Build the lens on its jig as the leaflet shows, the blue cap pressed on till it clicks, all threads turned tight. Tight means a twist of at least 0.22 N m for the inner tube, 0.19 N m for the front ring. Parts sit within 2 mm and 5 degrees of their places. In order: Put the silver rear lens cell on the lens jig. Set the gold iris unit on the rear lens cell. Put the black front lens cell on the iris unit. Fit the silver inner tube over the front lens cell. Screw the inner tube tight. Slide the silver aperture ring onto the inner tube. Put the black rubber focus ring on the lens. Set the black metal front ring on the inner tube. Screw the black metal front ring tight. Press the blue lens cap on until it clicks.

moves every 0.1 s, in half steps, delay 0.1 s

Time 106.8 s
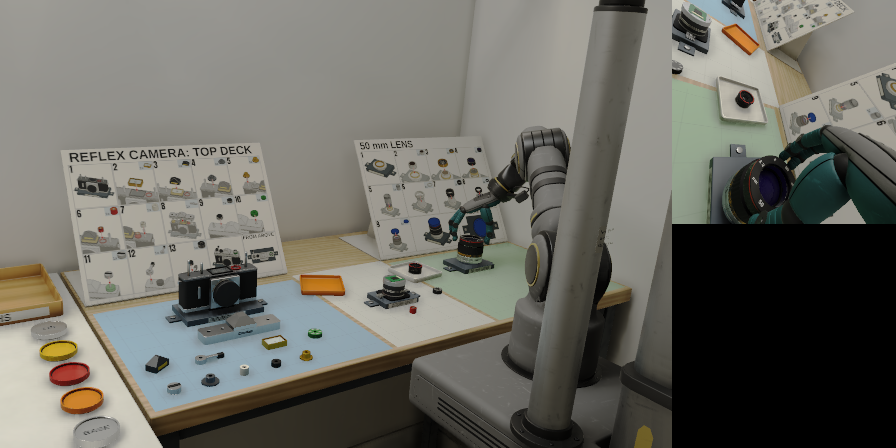C516 R585608606500600500401500511055t513506604i518573606m503573605e595549531

Rt500502500i500501500m500501500
Rt500510500i500496500m500500499
Rt501521498i499490499m501496499
Rt502529495i499483498m500491498
hold
R498500501500514500500t503529494i500482497m500489498
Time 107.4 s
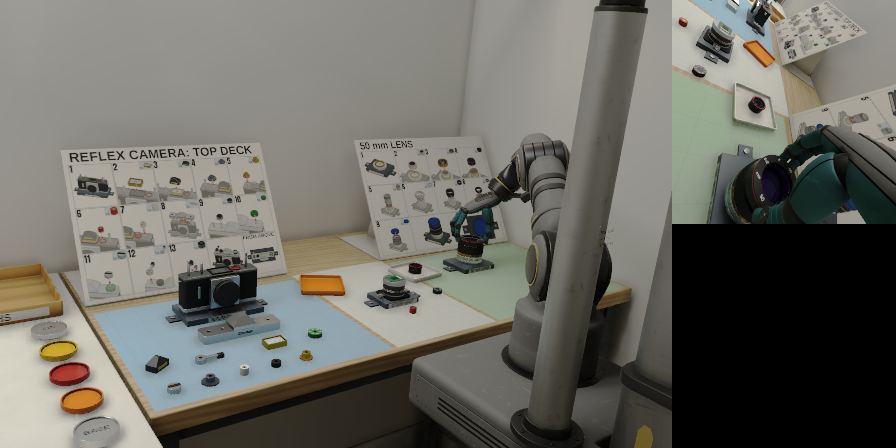C516 R586608606500600500400500506049t512509604i518571605m503571605e595550532

R498500501500554500500
R498500501500592500500
R498498501500620500500m501491499
R498500501499630498500e444410427
R498500501499634498500
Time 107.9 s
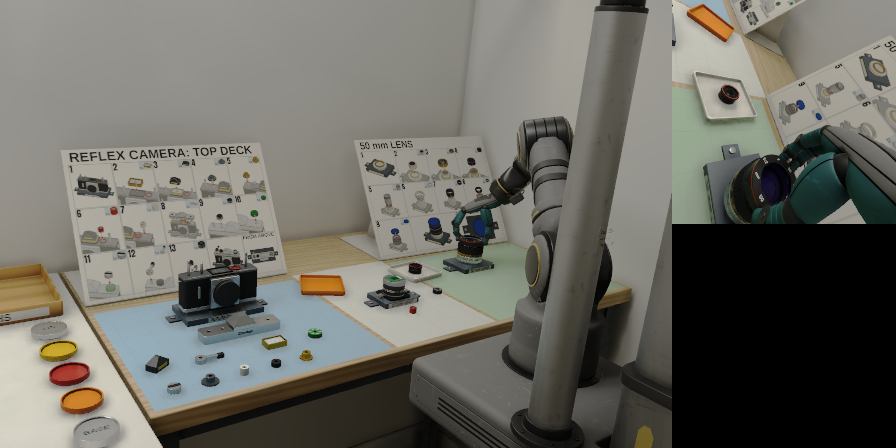C516 R585608606500600500413500549049t512508605i519570605m503569605e591537524

R499500498499634498500
R499502498500632500500
R500504500500632500500t505530493m500491498e371512466
R501504502500632500500
R499502503501632497500
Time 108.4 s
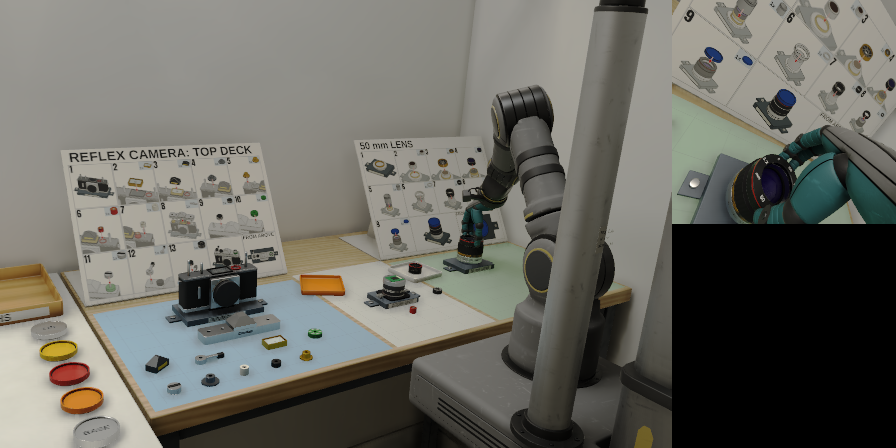C516 R586609606499600499497501600049t511509604i519571605m503570605e574527512

R498498504500634496500
R496498505501634494500
R498498504500636496500
R498500504500634496500
R500500504501622497500
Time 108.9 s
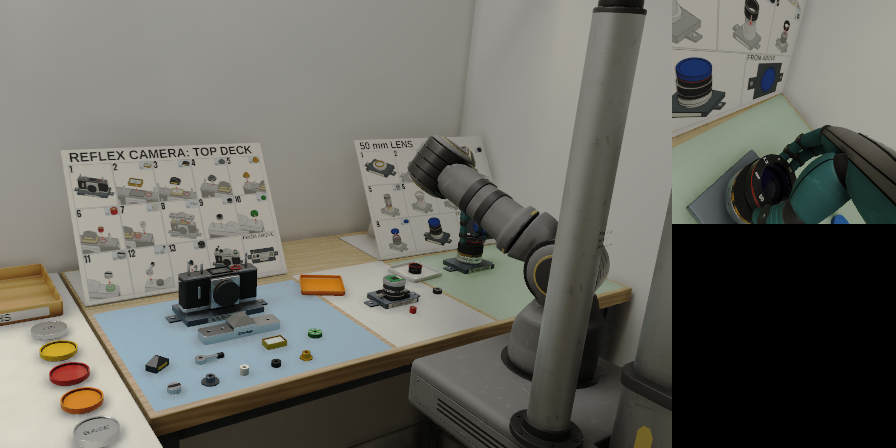C516 R585608606498600500583501555049t512509604i519570605m503570605e545553514

R500500504501608497500
R501500502499590498500t505521497i498487499m501493499
R503500501497560499500t502506500i499496500m500498500
R503500501497524499500t501499500i500501500m501500500
R501500502500478500500t501498500i501501500m500501500
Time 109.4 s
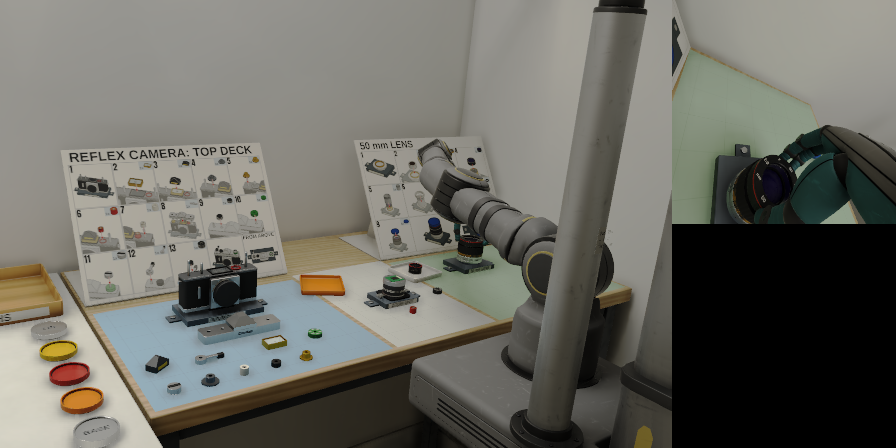C516 R585608606500600501598500480050t510509604i518571605m502571605e561566530

R498500501500440500500t501499500i501502500m500502500e416480447
R499498498500414500500t501499500i500502500m500502500
R502498499500394500500t501493500i500506500m500506500
R502498499502380499500t501495500m501507500
R502500499501370497500i499502500m501504500
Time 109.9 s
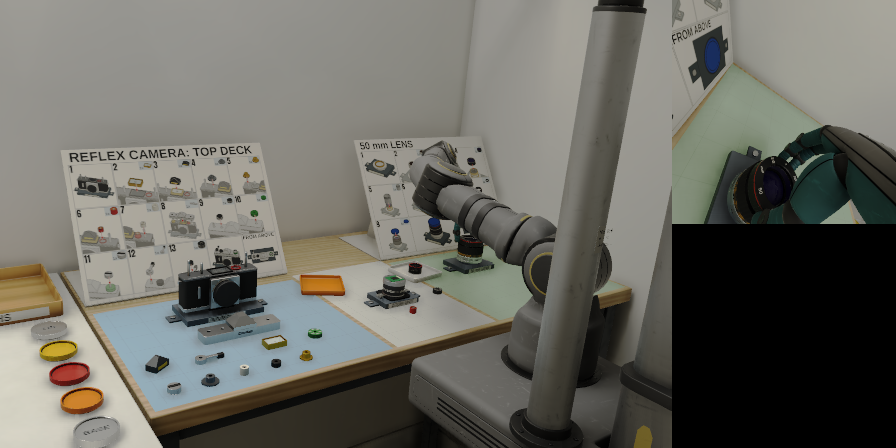C516 R585608606499600500597501522057t511505604i519574605m503574605e548561520

R501500497501366497500t501500500m501499500
R502504499502364499500
R502504499500366500500m500498500e647368492
R500498500503366501500
R498490501503366501500
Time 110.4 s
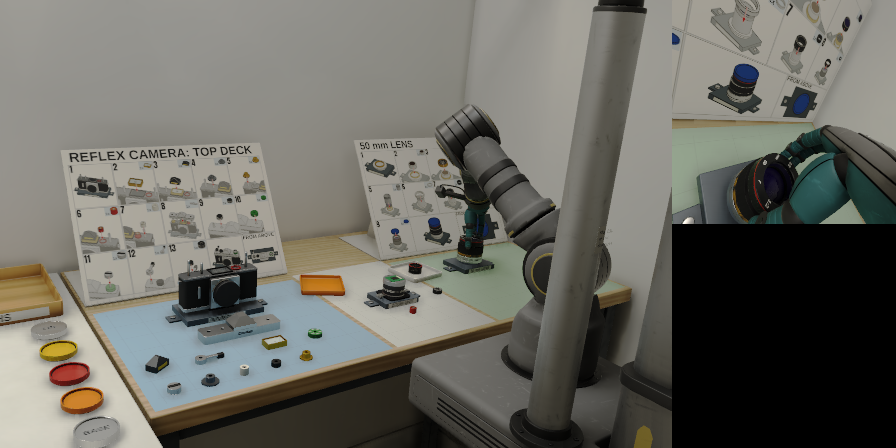C516 R586610606499600498532502595062t512502604i518576605m504576605e559534511

R498484504506364501500e633486530
R499486506504364502500e596522546
R500492504502364503500e573550563
R502496503500364504500e563576574
R503498501500366504500
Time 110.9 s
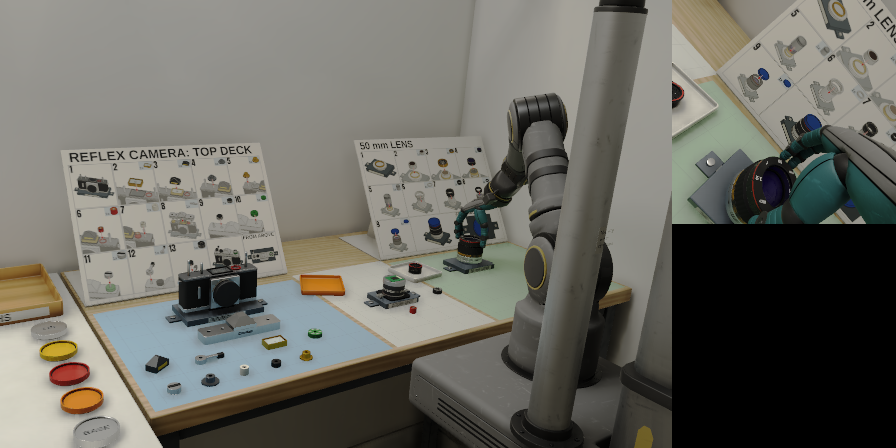C516 R585608606502600500435501576062t512502604i518576605m503576605e586531518

R502500499499376503500t500504500i500496500m500497500
R503500498499412503500t500509500i500491500m500492500
R503500498498454501500t500513500i500488500m500488500
R503500498t500504500i500498500m500500499
Rt501511500i500495500m500501500
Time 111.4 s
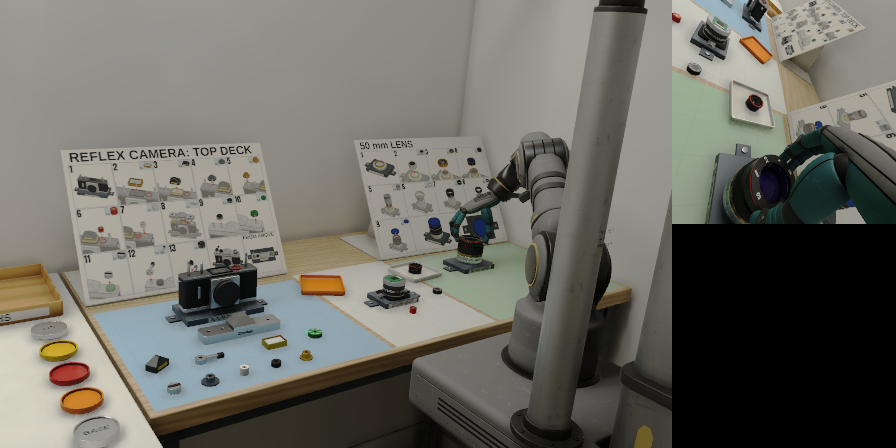C516 R585608606500600500400500507051t513507604i518571605m504570605e595550532

Rt501522498i500488499m500498499
Rt502526496i500483498m500494499
hold
R497500499500506500500t502528494i500479497m500490498
R497498499500540500500
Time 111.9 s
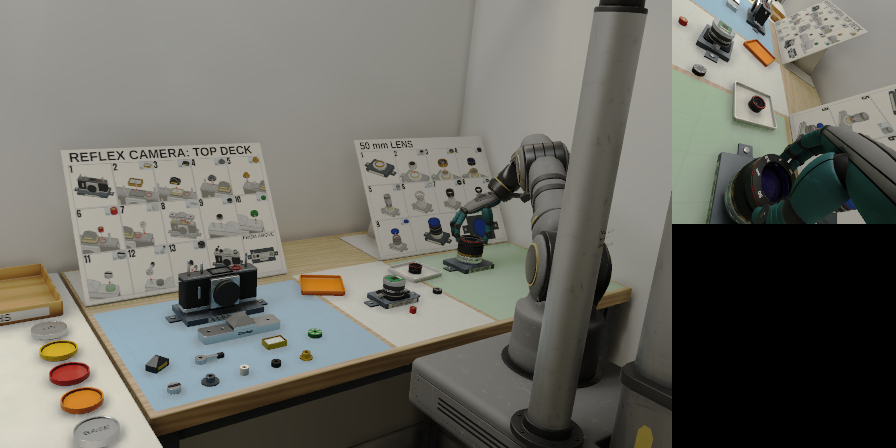C516 R586608606500600500400500506049t512509605i518571605m503571605e596551532

R497498499500582500500i499479497
R497498499500614500500
R499500498500628500500
R499500498500632500500e441422429
R500500500500634500500t504529494i499481497m500493499
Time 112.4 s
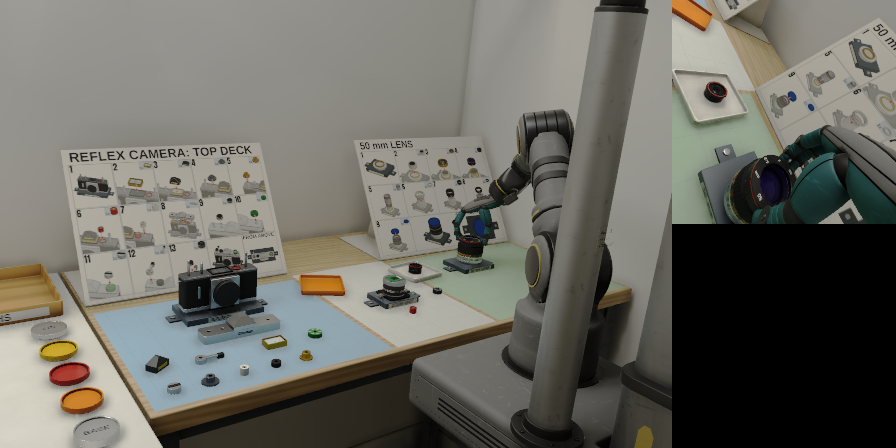C516 R585608606500600500428500569049t511508605i518569605m503569605e587531518

R500502500499634498500
R500504500499632498500
R500504500499630498500e345540475
R500502500501632497500
R497498502501634497500
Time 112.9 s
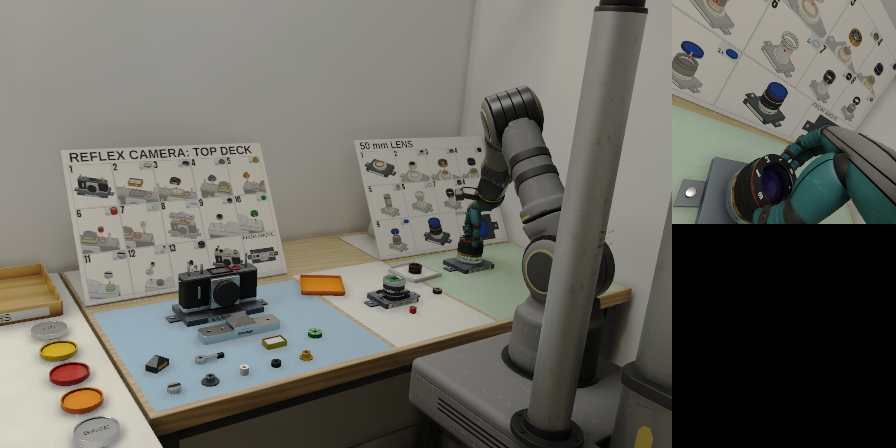C516 R586609606498600499521502598048t512509604i518570605m503570605e561532511

R496498505502634496500
R498498504500634496500
R498498504500634496500
R499500503498626497500
R499500503499612498500t506529494
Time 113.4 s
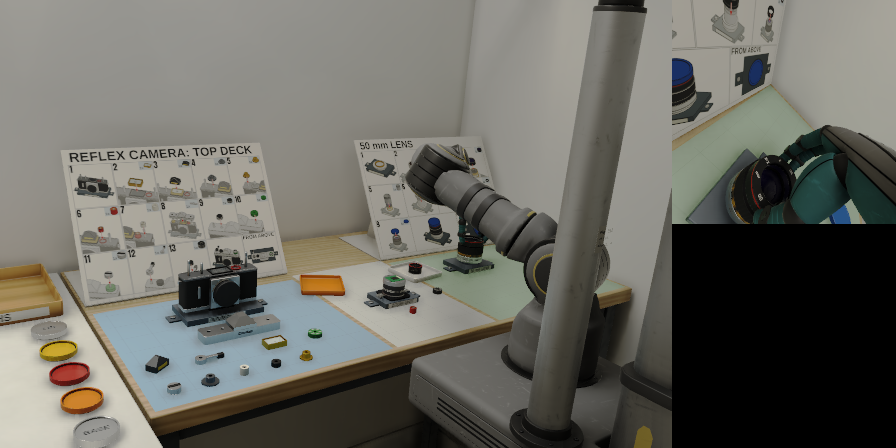C516 R585608606498600500591501542049t510509604i517570605m503570605e546556516

R499500503499598498500t506524496i500483498m501493499
R500500500499570498500t503510500i500493500m500497500
Rt500499500i499500500m500499500
R500500500498490501500t500499500i500501500m500501500
R499500503498450501500t500499500i500502500m500502500e434484456
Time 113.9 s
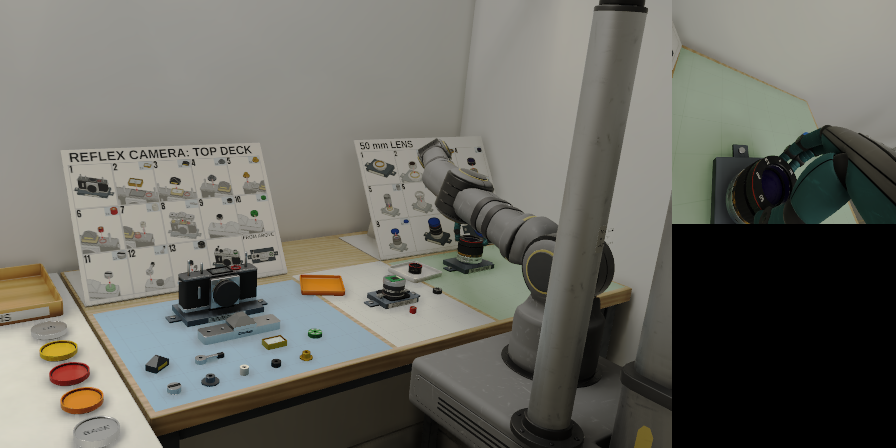C516 R586608606500600501597500477051t509507604i517571606m502571605e561566530

R498500501500422500500t501499500i500502500m500503500
R499498498502400499500t501496500i500504500m500504500
R501498497502382499500t502493500i500506500m501506500
R501498497501370497500t502496500i501504500m501504500e470406427
R502502499501366497500i501500500m501501500
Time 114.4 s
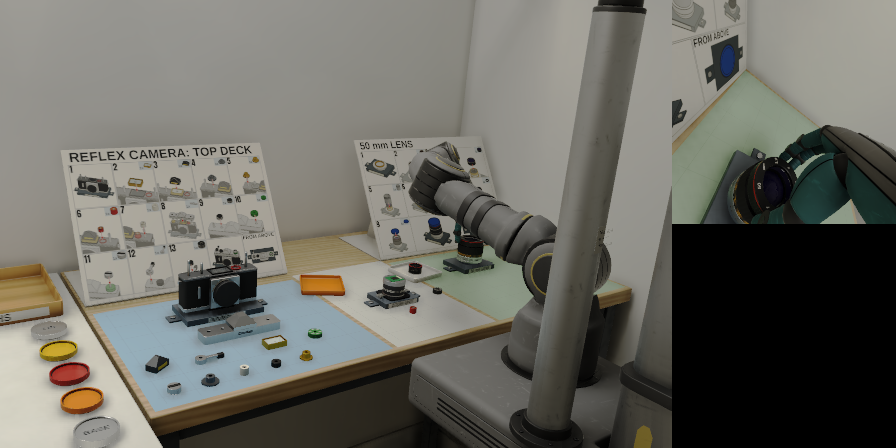C516 R585608606498600500590501544062t511502604i517577606m503576605e545553514

R502504499501366497500t501501500
R502504499500366500500t501501500
R499500498501366502500
R498492501503364501500e671430515
R498484504506364501500e641476524
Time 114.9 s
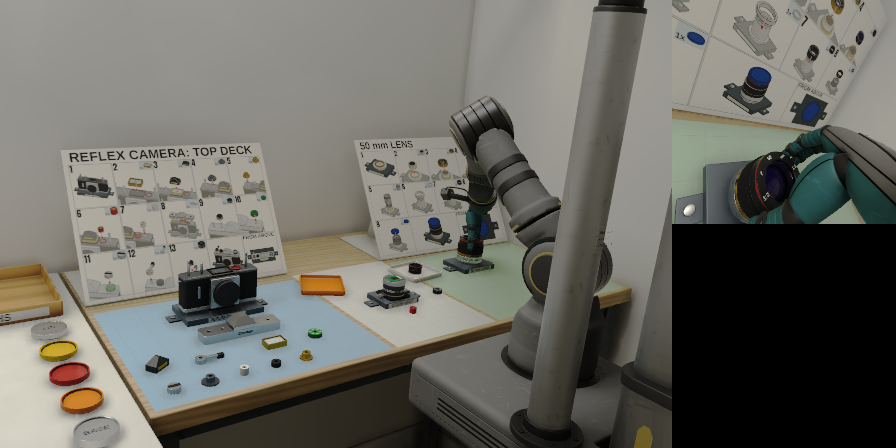C516 R585610605500600498509503600062t512502604i518576606m504576605e573528512

R499486506506364501500e607514541
R499490506505364504500e583542556
R500494504502364503500
R501498502499366503500
R503500501499370503500t500501500m500499500
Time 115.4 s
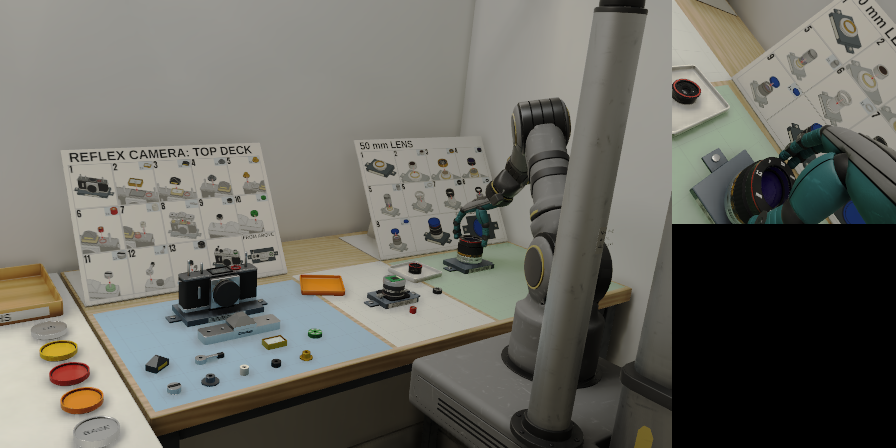C516 R585608606501600500425501566062t512502604i518576606m504576605e588533520

R503500498499400503500t500507500i500494500m500493500
R505500497499442503500t500512500i500489500m500488500
R502500496498478501500t500512500i500489500m500489500
Rt500503500i499500500m500501500
R502500499t501514499i499494500m500500499
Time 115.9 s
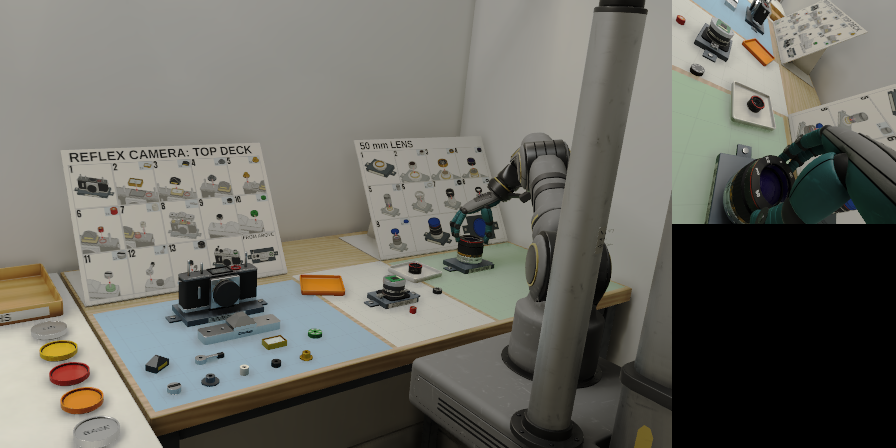C516 R585608606500600500400500506051t513506605i518570606m503569606e596550532

Rt502525497i499488499m500496499
Rt502527496i500484498m500493498
Rt502528495i500480497m500489498
R498500501500530500500
R498500501500570500500t502528494
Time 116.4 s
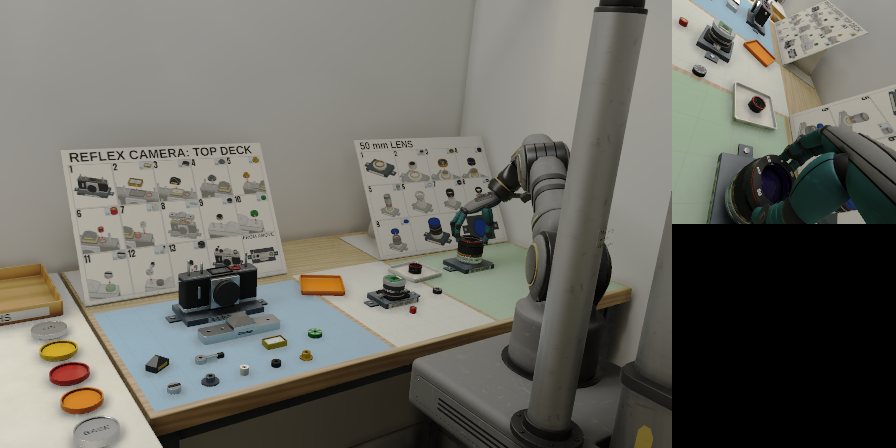C516 R586608606500600500400500506049t513509605i518571606m503570605e596551532

R498500501500606500500
R497500499500624500500e451398427
R498500501500632500500
R500500500500634500500
R500502500499634498500
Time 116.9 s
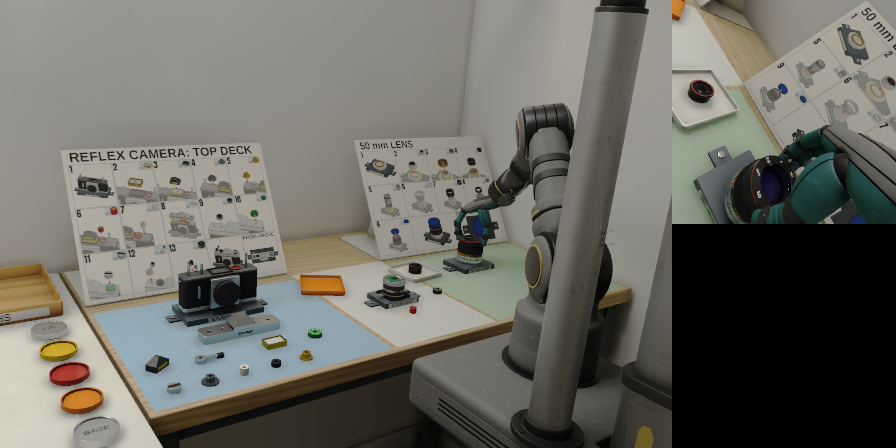C516 R585608606500600500438500579049t512508605i519569605m503569605e586529516

R500504500499632498500
R500506500499630498500e352528473
R500504500499630498500
R499500503501632497500
R498498504501634497500
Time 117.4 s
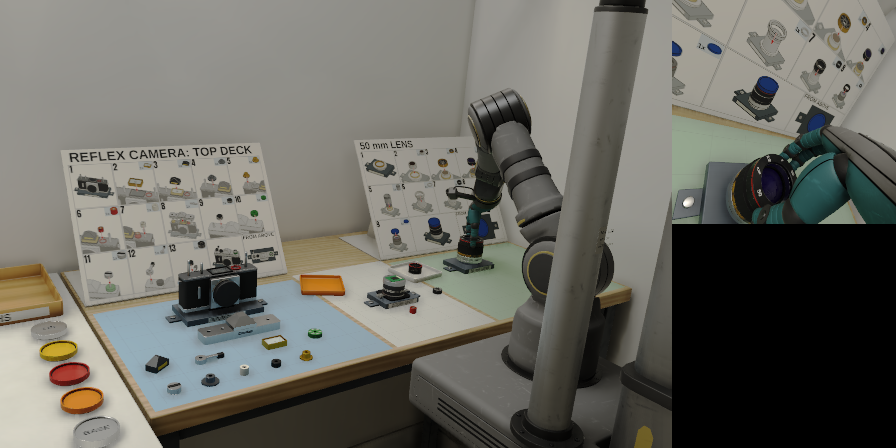C516 R586609606498600499524502597048t512509604i519570605m503569605e563531511

R498498504500636496500
R498500504500636496500
R499500503500630496500
R499500503498616497500
R499500503497602499500t506528494i498482497m501490498
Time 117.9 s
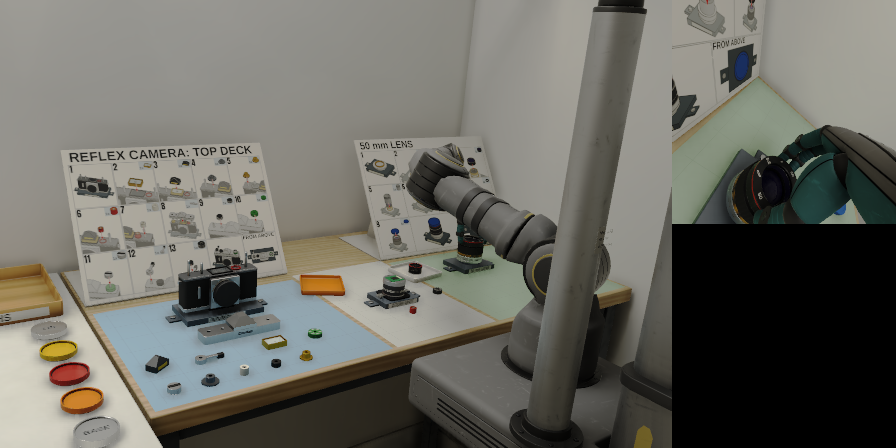C516 R585608606499600501596501529049t510508604i519570605m503569605e547558518

R500500500497578499500t503515499i499491499m501495499
R501500497499548498500t501500500i501500500m500499500
R499500498499504498500t501499500i501501500m500501500
R498500501498460501500t501498500i500501500m500501500e445486466
R498500501498428501500t501499500i500502500m500502500
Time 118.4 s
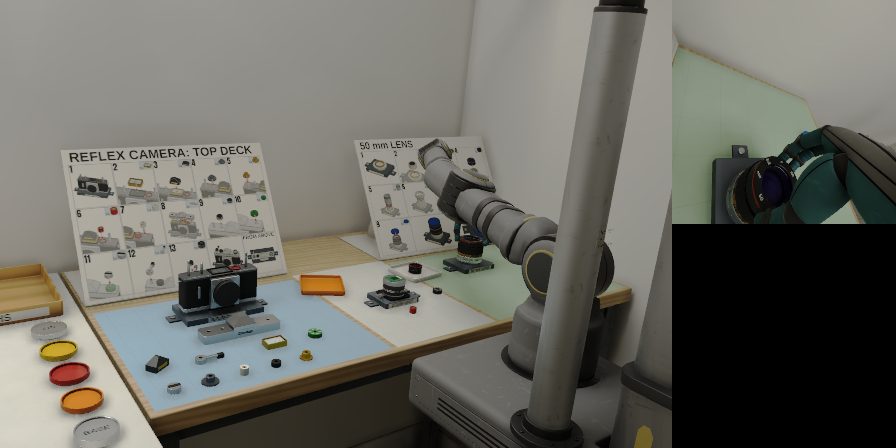C516 R586608606500600501598500478052t509506604i519571605m503571605e562566530

R499500498500406500500t500498500i500502500m500502500
R499498498501388497500t501494500i500507500m500506500
R501498497501374497500t502496500i499505500m501505500e458416422
R501500497501366497500i499502500m501503500
R502504499500366500500t502500500m501500500
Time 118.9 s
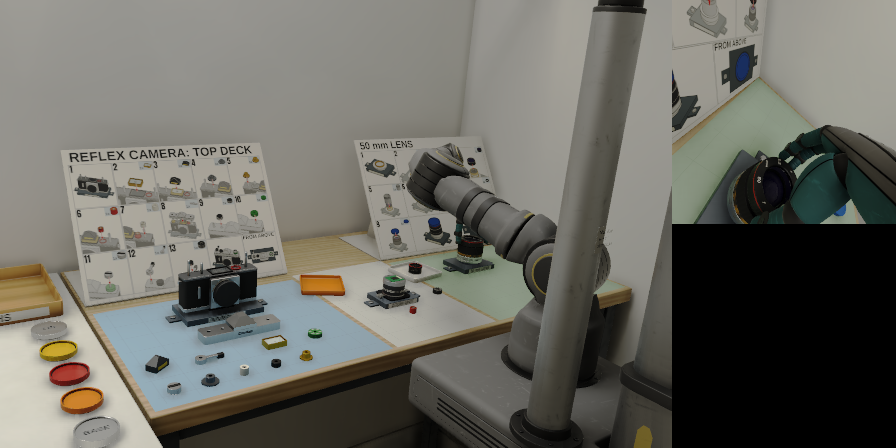C516 R585608606499600500588501548062t511502604i518577605m503576605e546555515

R501504497500366500500
R500502500500366500500t501501500
R498494501503364501500
R498486504506364501500e654462523
R499484506507364503500e617502535
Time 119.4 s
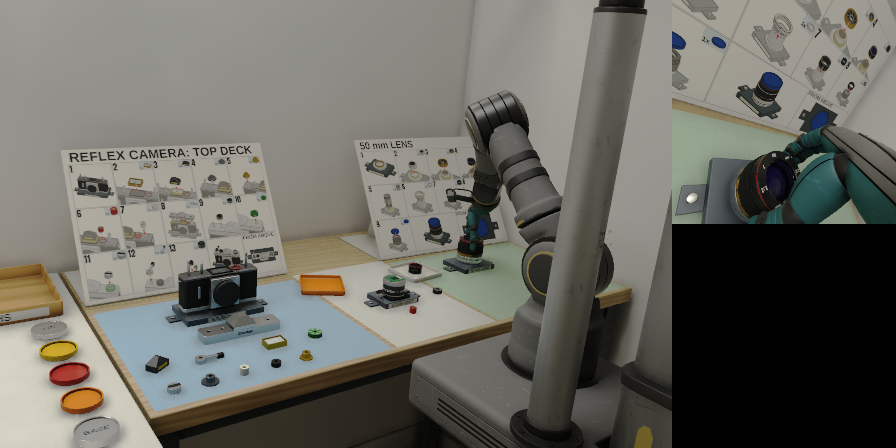C516 R585610605500600497504503600062t512502604i518576605m504576605e571529512

R499490506505364504500
R499496503502364503500
R501498502499364503500
R501498502499368503500
R503498501499388503500t500506500i500496500m500495500
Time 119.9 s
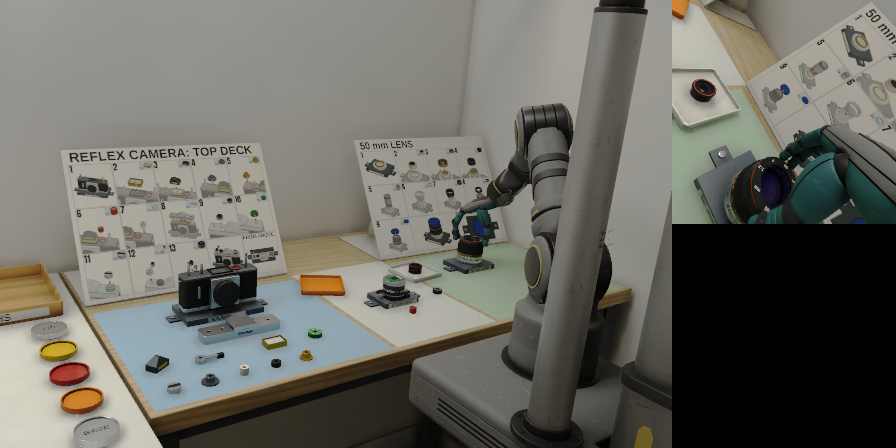C516 R585608606501600500411501545062t512502604i518576605m504576605e593540526

R503500498499430503500t500511500i500490500m500490500
R502500496498468501500t500512500i500489500m500488500
Rt500503500i500501500m500501500
Rt500512500i500496500m500501499
Rt501523497i500489499m500498498
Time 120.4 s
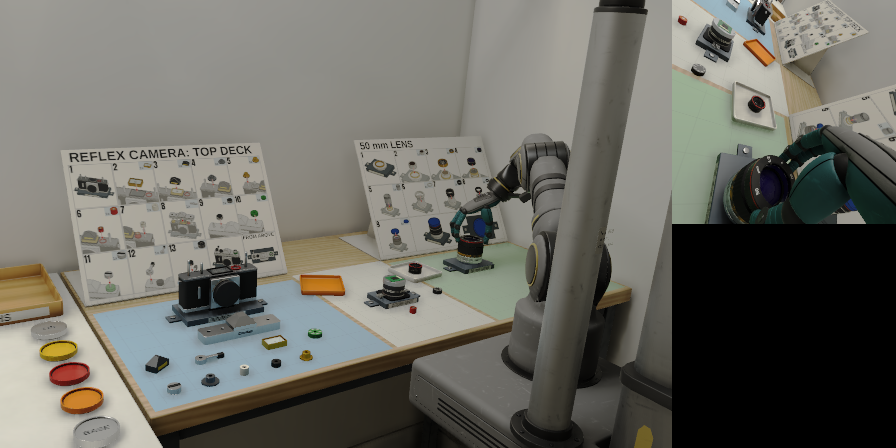C516 R585608606500600500400500506051t513506604i518571606m503569606e596551532

Rt502528495i499484498m500493498
hold
R498498501500518500500t502534491i499477496m501488498
R498498501500558500500t502535491i500476496
R498500501500598500500t503536490i499475495m501486498
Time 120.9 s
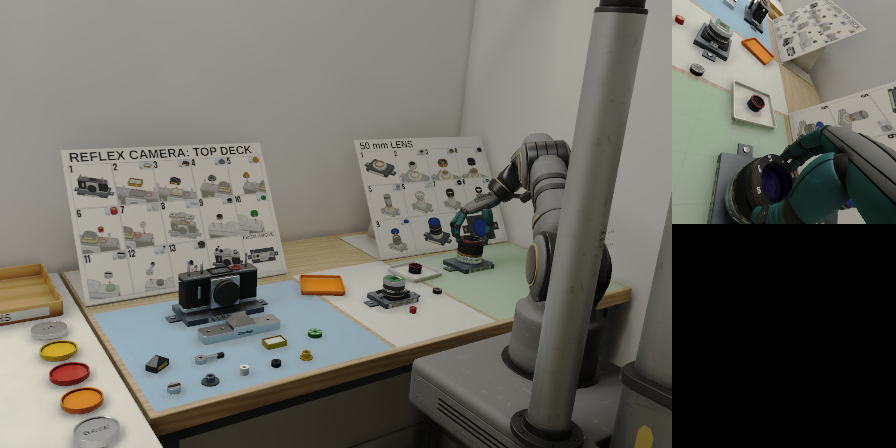C516 R586609606500600500402500517049t513509605i518570605m504570605e595546530

R497500499500622500500m500487498e454392427
R497500499500628500500t503537489i498476495
R498500501500630500500
R500500500500632500500
R500502500500632500500
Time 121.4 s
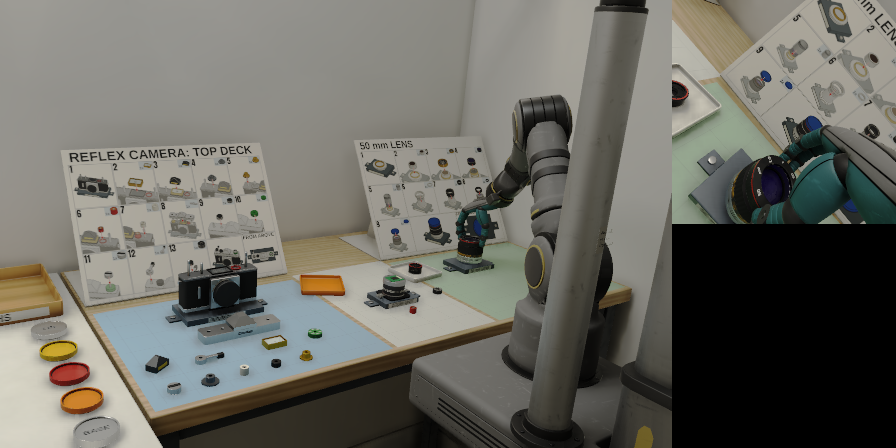C516 R585609606500600499458501591048t512509605i518569605m503569605e584528515

R500504500499632498500e368510468
R500504500499630498500
R499500503501622497500
R499498503502600496500
R499498503502580496500
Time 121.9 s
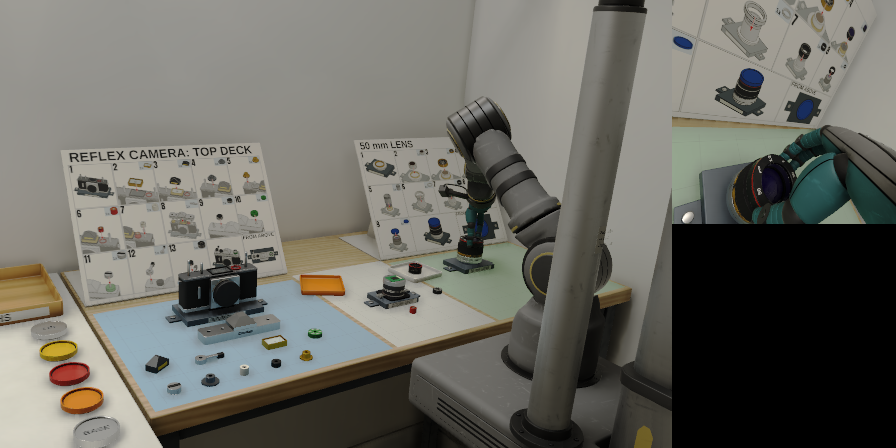C516 R585609606499600499548501587048t512509604i518570605m503569605e554537510

R499500503501566497500e438582511
R499500503499562498500
R499500503499560498500
R501500502500562500500t505536490
R501500502500562500500
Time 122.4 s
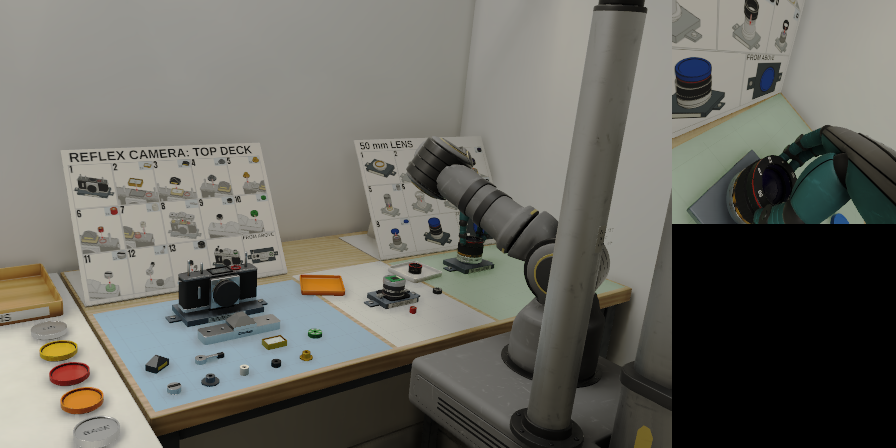C516 R585608606500600500581500559048t510509604i518570605m503570605e545550513

R502500499500562500500
R502500499499562498500t508535491i498478496
R502500499499556498500
R502500499500544500500t510534491m500488497
R502500499500530500500
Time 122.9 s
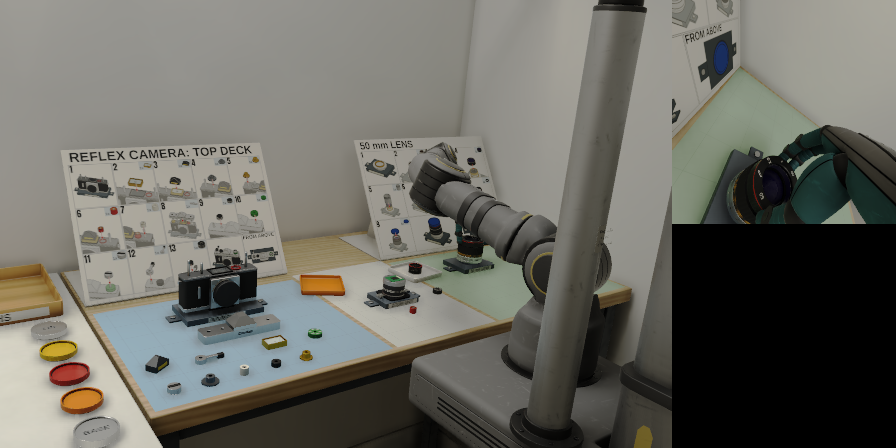C516 R585608606500600500598500517048t509509604i519570605m504570605e548560520

R502500499500524500500
R500498500500498500500t511534491
hold
hold
hold
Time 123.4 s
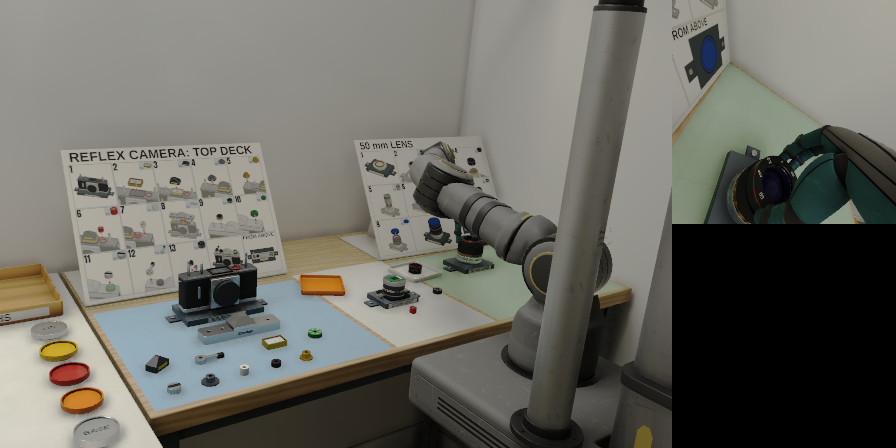C516 R585608606500600500599500512048t511509604i519570605m503570605e550561522

Rt510534491
Rt508528494i498482497m500490498
R500500500500504500500t503511499i499493499m500496499
Rt499500500i500501500m500501500
R502498499500506500500t499499500i500501500m500501500
Rt500498500i500502500m500502500
R500498500500502500500t501498500i500502500m500502500
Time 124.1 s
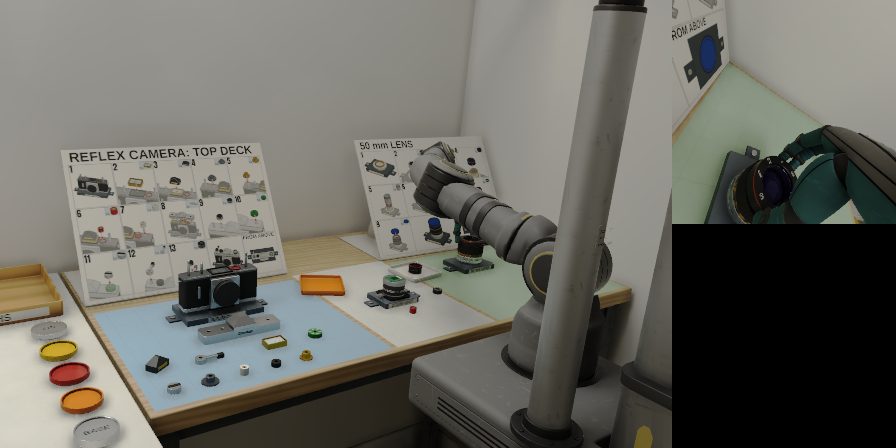C516 R585608606500600500599500511053t510507604i519572605m503572605e550561522

R500498500t501495499i500505500m500505500
Rt502490499i499510500m500510500
Rt501490500i499510500m500510500
R500492500t501494501i499505500m500506500
R502486499t501499501i499500500m500501500
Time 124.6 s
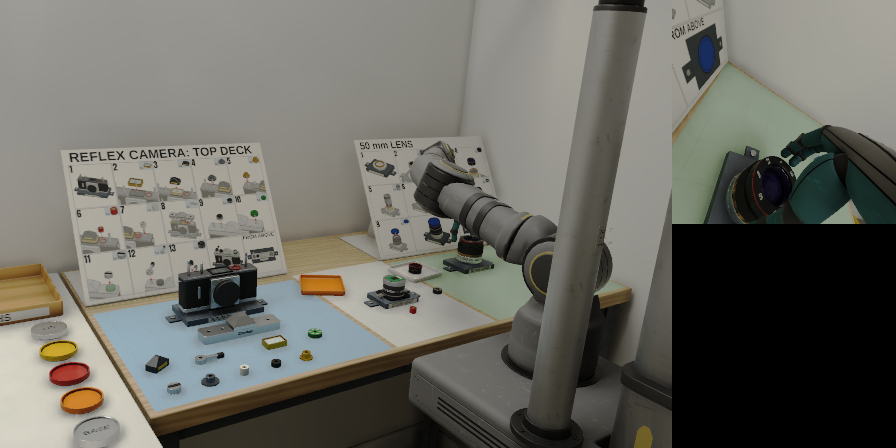C516 R585608606500600500599500510074t512496604i518583605m503583605e550561522

R508474495500496500500i500498500
R520466487500490500500
R552466470500476500500
R587474450500462500500
R614486430500444500500e484416437
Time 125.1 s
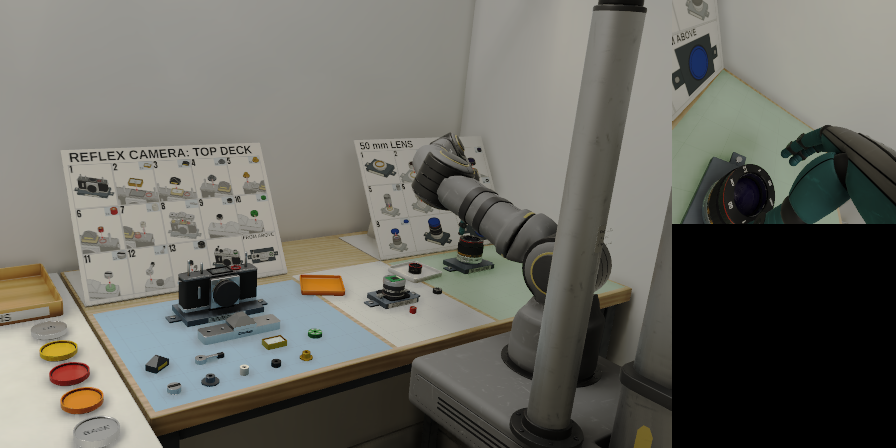C516 R591602603500600501598500519072t513497605i518581605m503582605e549557519

R628496419500434500500e512396438
R633510415500428500500
R632528416499428498500
R611556429499434498500
R584578446499444498500
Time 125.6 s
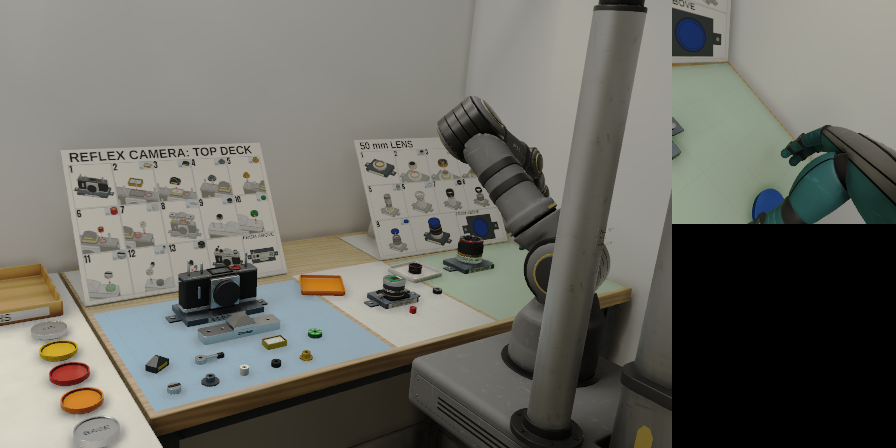C516 R619604585499600500576501565072t513497605i518581605m503582605e555533507

R549576469501460497500
R523558488501476497500
R506534498
R501516502
hold
